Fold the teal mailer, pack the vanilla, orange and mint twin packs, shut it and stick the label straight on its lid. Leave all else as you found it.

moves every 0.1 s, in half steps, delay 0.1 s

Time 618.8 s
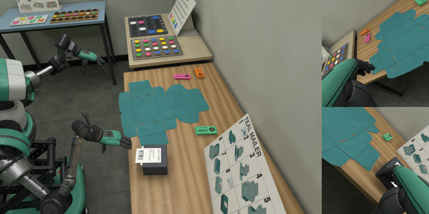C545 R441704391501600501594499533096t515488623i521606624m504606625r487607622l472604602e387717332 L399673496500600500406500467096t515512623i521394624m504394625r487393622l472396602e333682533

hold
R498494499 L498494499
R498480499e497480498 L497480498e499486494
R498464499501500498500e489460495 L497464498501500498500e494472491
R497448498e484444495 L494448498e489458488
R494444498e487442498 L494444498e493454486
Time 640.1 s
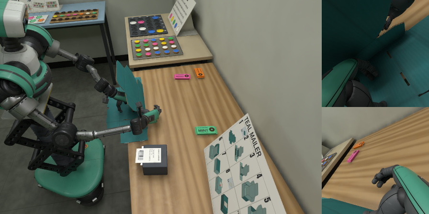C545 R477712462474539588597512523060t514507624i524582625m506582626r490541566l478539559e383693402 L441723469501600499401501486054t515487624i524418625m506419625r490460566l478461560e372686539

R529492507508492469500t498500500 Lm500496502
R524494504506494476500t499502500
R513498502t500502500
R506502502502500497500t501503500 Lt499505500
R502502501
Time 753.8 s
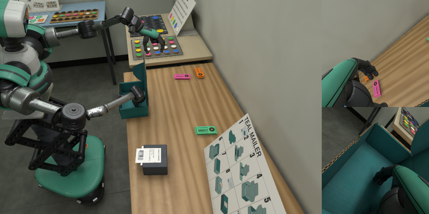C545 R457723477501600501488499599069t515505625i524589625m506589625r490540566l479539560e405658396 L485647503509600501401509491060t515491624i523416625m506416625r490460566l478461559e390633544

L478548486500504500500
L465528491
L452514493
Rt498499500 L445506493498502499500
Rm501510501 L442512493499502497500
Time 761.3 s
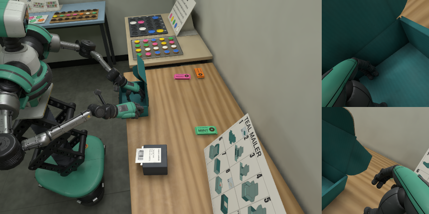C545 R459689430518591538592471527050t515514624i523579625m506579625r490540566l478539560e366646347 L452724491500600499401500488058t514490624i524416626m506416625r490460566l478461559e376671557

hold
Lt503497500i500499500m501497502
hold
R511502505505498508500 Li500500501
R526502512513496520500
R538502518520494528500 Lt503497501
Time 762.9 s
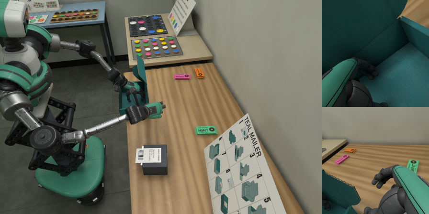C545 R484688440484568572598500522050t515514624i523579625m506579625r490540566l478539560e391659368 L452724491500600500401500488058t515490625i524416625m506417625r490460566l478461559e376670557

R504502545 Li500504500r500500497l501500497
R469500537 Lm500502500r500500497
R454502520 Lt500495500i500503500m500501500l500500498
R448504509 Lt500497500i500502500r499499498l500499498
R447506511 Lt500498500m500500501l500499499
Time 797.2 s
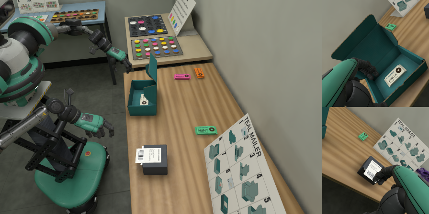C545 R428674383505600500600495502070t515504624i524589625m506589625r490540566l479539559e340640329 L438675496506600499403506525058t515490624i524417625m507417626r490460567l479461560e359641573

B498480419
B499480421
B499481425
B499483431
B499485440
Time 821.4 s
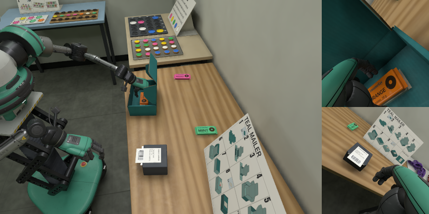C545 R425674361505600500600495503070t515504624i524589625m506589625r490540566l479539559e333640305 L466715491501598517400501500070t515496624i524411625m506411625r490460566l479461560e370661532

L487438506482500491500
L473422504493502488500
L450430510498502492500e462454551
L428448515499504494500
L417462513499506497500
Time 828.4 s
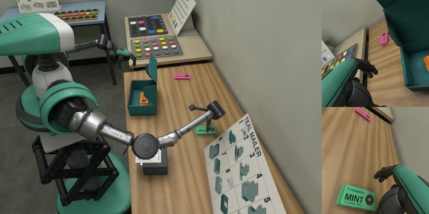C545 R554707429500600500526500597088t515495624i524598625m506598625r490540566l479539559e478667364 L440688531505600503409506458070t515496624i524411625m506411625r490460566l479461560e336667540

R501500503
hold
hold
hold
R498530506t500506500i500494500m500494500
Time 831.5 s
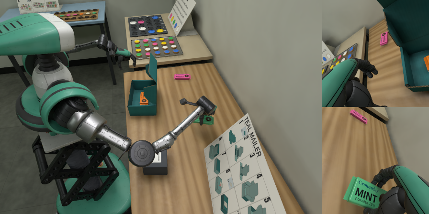C545 R544701433502600501537499593048t516513624i524575625m506578625r490542556l478542551e475668357 L441688531505600503409506458070t515496624i524411625m506411625r490460566l479461560e336667540

R395468515503534499500
R396468516503532499500
R396468516504532501500
R396468516504534501500
R397468514502534501500
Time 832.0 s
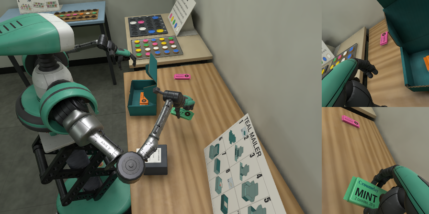C545 R517693436504600503562495578048t516513624i524575625m506578625r490542556l478542551e468662340 L441688531505600503409506458070t515496624i524411625m506411625r490460566l479461560e336667540

R403470513502532501500
R440480508502520501500
R476492504
hold
hold
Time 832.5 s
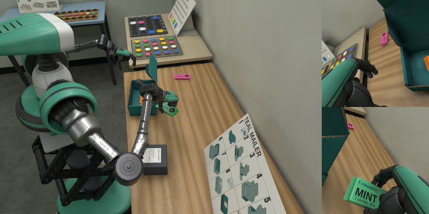C545 R501688438505600504575494566048t516513624i524575625m506578625r490542556l478542551e466661338 L440688531505600503409506458070t515496624i524411625m506411625r490460566l479461560e336667540

hold
B499504495
B498512486
B496521475
B495529465
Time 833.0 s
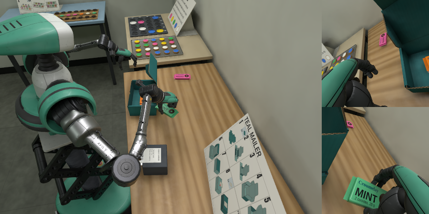C545 R501689437504600504576495565048t516513624i524575625m506578625r490542556l478542551e464661338 L442688531505600503409506460070t515496624i524411625m506411625r490460566l479461560e337667542

Rt499514498i499494499m501492498r500501500 B493537455
B493543446
B492548440
B492552435
B491555432
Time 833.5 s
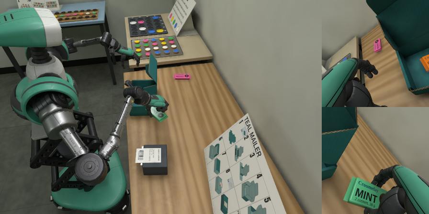C545 R487688430505600503587494549048t515513624i524575625m507578625r490543556l478542551e436661339 L446688534506600502403506477070t515496624i524411625m506411625r490460566l479461560e345667561

B491556431
B491556432
B492554434
B492550438
B493545444
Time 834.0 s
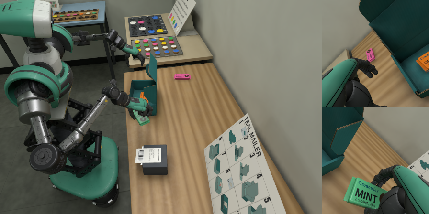C545 R467688426505600502596494527048t514513624i524575625m507578625r490543556l478542551e396661349 L452688536506600500400506501070t515496624i524411625m506411625r490460566l479461560e361667586

B493539452
B494531461
B495523471
B497515482
R502500497500500500500t501514498m499492498
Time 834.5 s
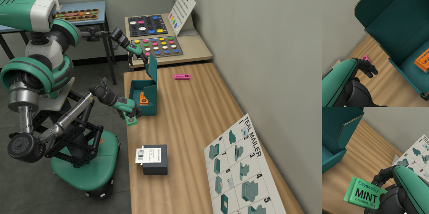C545 R456688425506600501599494513048t514513624i524575625m507578625r490543556l478542551e372661360 L457688536506600499401506515070t515496624i524411625m506411625r490460566l479461560e375667600

hold
hold
hold
hold
R498498511
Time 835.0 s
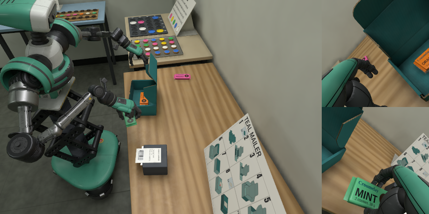C545 R455688424506600501599494512048t515513624i524575625m506578625r490543556l478542551e370662362 L457688535506600500402506516070t515496624i524411625m506411625r490460566l479461560e376667602

R491502542500502500500
R485506581501506498500
R480506607499508497500
R479504613499508497500
R478504610499506497500
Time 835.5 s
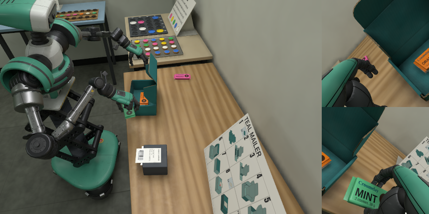C545 R452689441507600501599493508048t515513624i524575625m506578625r490543556l478542551e379671369 L457688536506600500402506516070t515496624i524411625m506411625r490460566l479461560e376667602

R478506607499506497500
R478506607499506497500
R479506608499506497500
R479506608501506498500e556520597
R480506607501508498500e551512598
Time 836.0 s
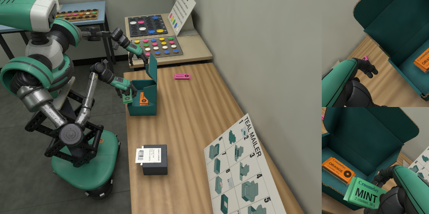C545 R447691469509600500600491502048t515513624i524575625m506578625r490543556l478542551e396682392 L457688536506600500402506516070t515496624i524411625m506411625r490460566l479461560e376667602

R487508599
R499508590500506500500
R527512565
R555516541
R583520516501500503500
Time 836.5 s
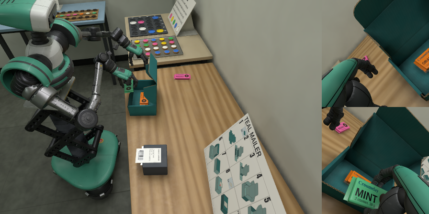C545 R448694491509600499600491497048t515513624i524575625m506578625r490543556l478542551e406684414 L457688536506600500402506516070t515496624i524411625m506411625r490460566l479461560e376667602

R594520502502500504500
R567512496
R527504496
R503498495501500498500
hold
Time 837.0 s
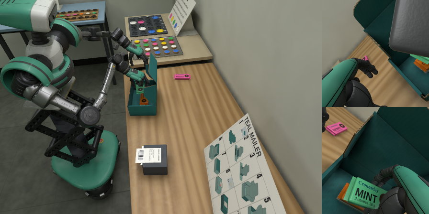C545 R463697493507600500600493497048t515513624i524575625m506578625r490543556l478542551e408682418 L457688536506600499402506516070t515496624i524411625m506411625r490460566l479461560e376667602

hold
hold
hold
hold
hold
R511532498500500507500e499500497
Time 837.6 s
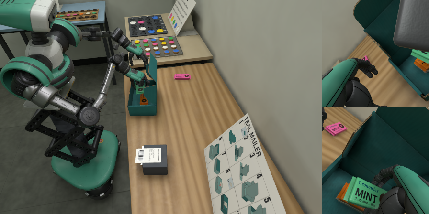C545 R463697492507600500600493497048t515513624i524575625m506578625r490543556l478542551e408682417 L457688536506600499402506516070t515496624i524411625m506411625r490460566l479461560e376667602

R523562498500498512500
R523570498500498512500
R514556500
R504546501
R500538500500500500500
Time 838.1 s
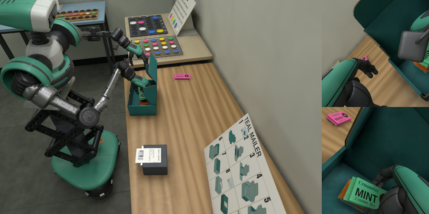C545 R467709492500600500600500498048t515513624i524575625m506578625r490543556l478542551e406684417 L457688536506600499402506516070t515496624i524411625m506411625r490460566l479461560e376667602

R498524499
hold
hold
hold
hold
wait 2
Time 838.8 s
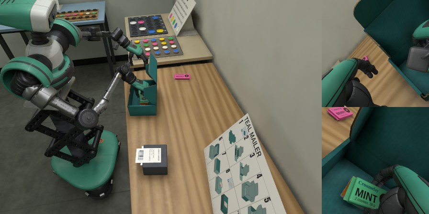C545 R467715492500600500600500498048t515513624i524575625m506578625r490543556l478542551e405685417 L457688536506600499402506516070t515496624i524411625m506411625r490460566l479461560e376667602

R500498500
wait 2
Rt500507500i500497500m500496499
Rt500499500i500499500m500499500
Ri500501500m500501500
Rt500499500i500502500m500502500
Rt500499500i500503500m500503500
Rt500498500i500503500m500503500
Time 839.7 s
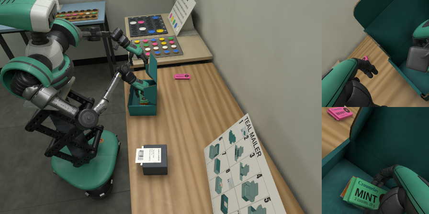C545 R467714492500600500600500498053t515511624i524577625m506580625r490543556l478542551e405685417 L457688536506600499402506516070t515496624i524411625m506411625r490460566l479461560e376667602

Rt500493500i500510500m500508500r500498503l500499503
Ri500511500m500508500r500497504
Rt500496500r500498507l501498506
Rl501499503
Rr500500504
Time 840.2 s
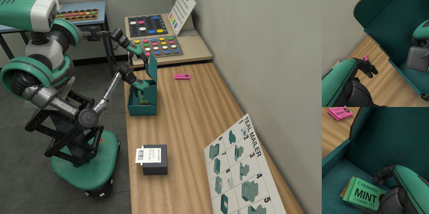C545 R467714492500600500600500498069t515504624i524589625m506589625r490540562l478540556e405685417 L457688536506600499402506516070t515496624i524411625m506411625r490460566l479461560e376667602

Rr500500502l500500502
Rr500500502
Rr500500502
Rl500500502
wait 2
R497468501499500497500t500503500i500499500m500499500 L519514508486502503500t500495500i500506500m500505500
R493434500500500493500t501510500i500495500m500495499r500500499l501500499 L538530518471506507500
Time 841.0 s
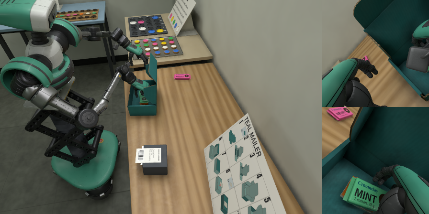C545 R467714492500600500600500498070t515504624i524589625m506589625r490540566l478539559e405685417 L457688536506600499402506516070t515496624i524411625m506411625r490460566l479461560e376667602

R478416500500500488500t500503500i500499500m500499500r499500500l501500500e514480490 L550538526463506509500t500495500i500505500m500505500
R460420495499498487500t500510500i500494500m500494500r500500498l501500499 L550536526462506506500t500496500i500503500m500504500
R434438488499496490500t500497500i500501500m500501500r500500501l500500501 L548536525461504505500t501493500i500504500m500504500r500500499l500500499
R417454481501496496500i500501500m500501500 L548538525462504506500t500499500i500501500m500501500r500500501l501500500
R424458481i500502500r500500501 L549538520462506506500t500495500i500503500m500503500r500500499l501500500
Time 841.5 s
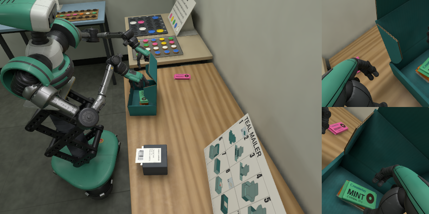C545 R459697491509600500600491499056t515513624i524584625m506584625r490540565l479539559e407682414 L468697540499595470402505520055t515489624i524418625m506418625r490460566l479461559e373670601

R447448487499498502500 L551538517464506508500t500501500i500499500m500499500r500500501l500500501
R480434494 L556540506463508509500m500499500
R509418501499500504500e536460529 L560542492466512509500
R529408507498502506500e554426523 L566542472468516508500
R536406507498504506500e561402513 L568542458472520510500r500500499
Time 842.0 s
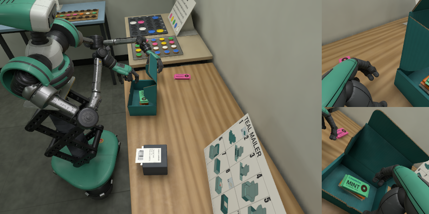C545 R449682488509600500600491501064t515508624i524586625m506586625r490540566l479539560e409680415 L482706541488580441403505525054t515488624i524418625m506418625r490460567l479461560e382680591

R538416508499504504500e549404508 L561538454476518508500
R536430511501502506500e535418509 L553532459478516507500
R535436516e528420509 L546526459482514505500
R544432524501500503500e526406512 L532520440488510504500
R557430530501500506500e521392519 L518516418493506503500
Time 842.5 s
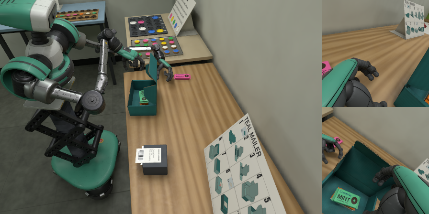C545 R458661491505600500600495499064t515508624i524586625m506586625r490540566l479539560e421657418 L497714530472564428408505540054t515488624i524418625m506418625r490460566l479461560e406678569

R565430536501500506500e514386526 L505508405
R570440536501500506500e505394532 L495502401
R581466534500500507500e500410540 L483500420
R591490529502500508500e495436544 L477498444
R598514526502500508500 L481502474
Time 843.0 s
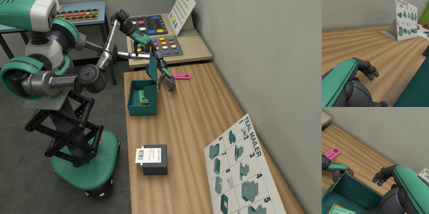C545 R472647499499600499600501498064t515508624i524586625m506586625r490540566l479539560e423630426 L498716509469562427410505543054t515488624i524418625m506418625r490460566l479461560e408680560

R593526523502500508500e493484569 L492500490
R565546514500500507500e493492548
R536554504501500506500e497496519
R514538500e498500499
R504518498
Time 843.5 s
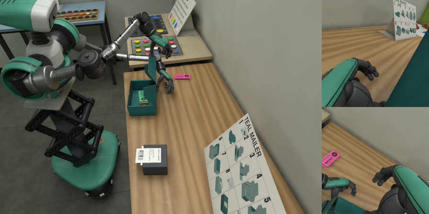C545 R493654504489599499599511498064t515508624i524586625m506586625r490540566l479539560e422624439 L495716504470562427410505542054t515488624i524418625m506418625r490460566l479461560e406683561

hold
hold
hold
hold
R477506499
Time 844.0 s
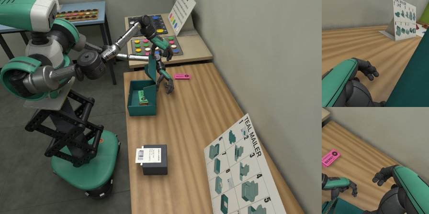C545 R493656504490599500599510499064t515508624i524586625m506586625r490540566l479539560e422624439 L495716504470562427410505542054t515488624i524418625m506418625r490460566l479461560e406683561

R452512500500498500500e504500457
R441516499
R438514500500498500500
R438516500
R440516501499498502500t499499500
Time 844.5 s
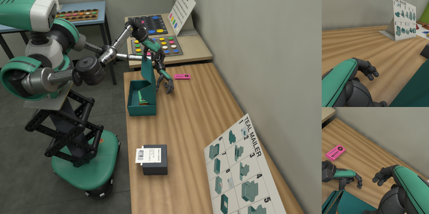C545 R483659504490600500600510500063t515508624i524586625m506586625r490540566l479539560e423625430 L495716504470562427410505542054t515488624i524418625m506418625r490460566l479461560e406683561

R444522502
R447528501501498503500t499498500
R449534498e501512477
R451536499e500510478
R455542499
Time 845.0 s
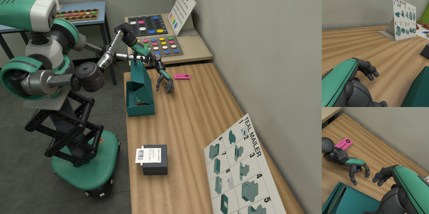C545 R467666504489599500599511501065t514506624i524586625m506586625r490540566l479539560e423628423 L495716504470562427410505542054t515488624i524418625m506418625r490460566l479461560e406683561

R463544502498500499500
R476550501498500492500t502502500
R490550501499500483500
R503550499500500481500t503505500
R512548500500500486500t503507501
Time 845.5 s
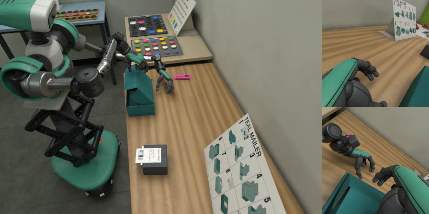C545 R460678504496600500600504501068t514503624i524586625m506586625r490540566l479539560e423633419 L495716504470562427410505542054t515488624i524418625m506418625r490460566l479461560e406683561

R514544500501500496500t502507501
R512542500t502509501 L500500500
R500542500500500488500t502512501e499510497 Lt501503500
R484544499500500471500t502513501 Lt501504500
R477540499499500461500t502513500
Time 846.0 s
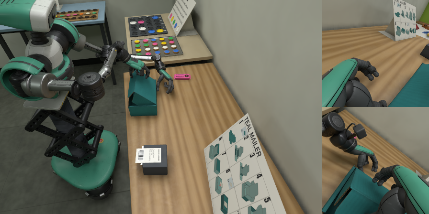C545 R461688504504600500600496501069t515502624i524586625m506586625r490540566l479539560e423637419 L495716504470562427410505542052t515486624i524418625m506418625r490460566l479461560e406683561

R477536499501500462500t501513500 Lt501505500
R488524500500502474500t501512500
Lt501506500
Lt501507500
Rt501509500
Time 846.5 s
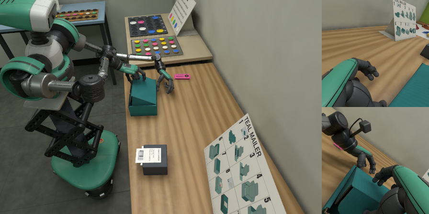C545 R457694504524597500597476501063t515508624i524586625m506586625r490540566l479539560e423640419 L495716504470562427410505542052t514486624i524418625m506418625r490460566l479461560e406683560

Lt502507500
R504504501500500493500t501508500 Lt502508500
R498514499499498483500
R492526497500498474500t501507500
R491530496500500471500 Lt502509500
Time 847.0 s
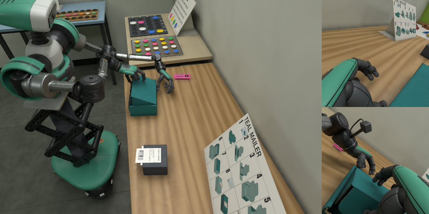C545 R456696504531595500595469502062t516509624i524586625m506586625r490540566l479539560e423640419 L495716504470562427410506542053t515486624i524418625m506418625r490460566l479461560e406683560

R492524497501500479500t500506500e501508513
R498508499501500503500
R503496499499500523500t499505500 Lt502509500
R506490499498502532500t499504500 Lt502510500
R504494501500500533500
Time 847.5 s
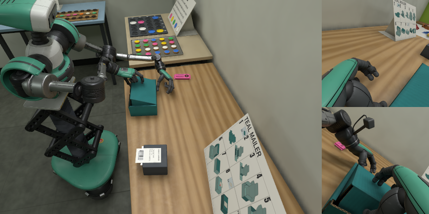C545 R454699504530595501595470502061t516510624i524586625m506586625r490540566l479539560e423642420 L496716504470562427410506542055t515488624i524418625m506418625r490460566l479461560e406683561

R503500499499500535500t499503500
R498510499499500535500t500502500 Lt502505500
R494522501499500535500e499506497
R494528501499500531500t500500501m500498501 Lt501502500
R497524501500500519500t500499501 Lt500501500
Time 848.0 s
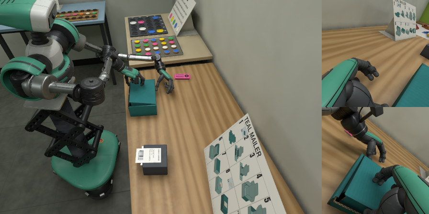C545 R453701504501600499600499502061t515511624i524586625m506588625r490540566l479539560e423643418 L495716504470562427410505542060t517493624i524418625m506418625r490460566l479461560e406683561

R498520499502500508500t500497500 Lt500499500
Rt500497499m500498500 Lt499498500
Rm500498500 Lt499496500
Lt499496500
Lt499496500
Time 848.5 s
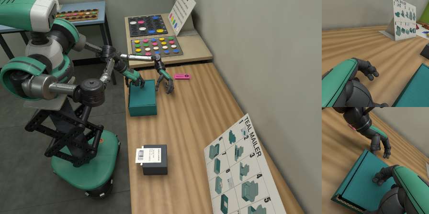C545 R452704504495600500600505502063t514508624i524586625m507587625r490540566l479539560e423644418 L495716504470562427410505542058t516491624i524418625m506418625r490460566l479461560e406683561

R500494500 L506500506500498500500
R500470500 L520498520500494500500
R501446491 L529498543500494500500
R504440464499496497500m500501500 L520498575500496500500
R507446438500494493500e486468434 L506498597
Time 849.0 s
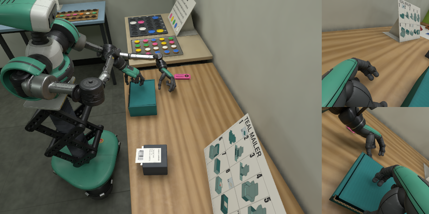C545 R452697502495600500600505502063t514508624i524586625m506585625r490540566l479539560e423642417 L499716510472561426408505539055t515488624i524418625m506418625r490460566l479461560e408681560

R508454419499492490500e478470414 L498496606
R507462413501492491500e469476408 L491490594506496499500
R507474413500494493500 L476482573514492497500
R504480417501496496500 L462472551520488494500
R502490413499498497500 L447464541527484491500
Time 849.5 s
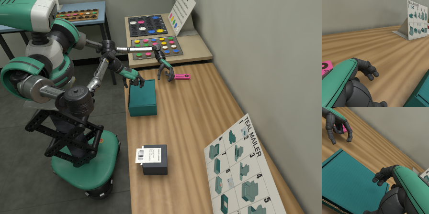C545 R455688482503600500600497509063t514508624i524586625m506586625r490540566l479539560e417636396 L497714533476566429407504536055t515488624i524418625m506418625r490460566l479461560e405678570

R500496405498498499500e442498414 L438456536530482491500
R499500399498498499500e431496412 L433452530531482489500
R499502396500498500500e424498419 L433454523533484490500
R499504399500498500500e420504426 L435456512533488490500
R499504399e415504432 L440456501534490491500
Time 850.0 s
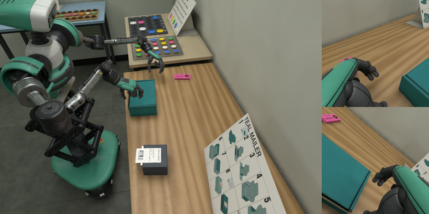C545 R455687457504600500599496510063t514508624i524586625m506586625r490540566l479539560e401636375 L481704542493585448402505521055t515488624i524418625m506418625r490460566l479461560e382678592

R499504399e411502439 L442458490536492492500
R500504397500498500500 L442460483538494494500
R500502397 L443460477538496494500
R500502402 L444462475538496494500
R499500435 L444462475538498494500
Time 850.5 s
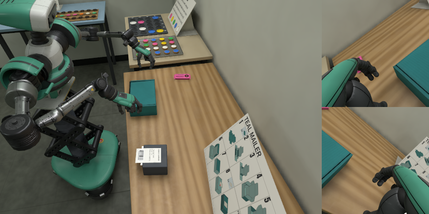C545 R455688431505600501599495512063t514508624i524586625m506586625r490540566l479539560e378637360 L466694540502598478402506517055t515488624i524418625m506418625r490460566l479461560e373667602

L447464479537498495500
R499500497 L464478486524498499500
hold
L498500499502500501500
hold
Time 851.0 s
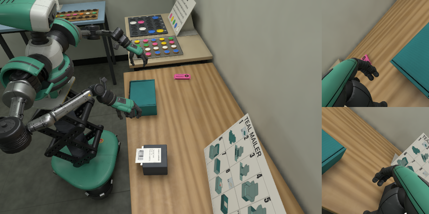C545 R455688425505600500599495512063t514508624i524586625m506586625r490540566l479539560e371637358 L457689537505600499401505516055t515488624i524418625m506418625r490460566l479461560e375665603

hold
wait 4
L501498498
hold
hold
hold
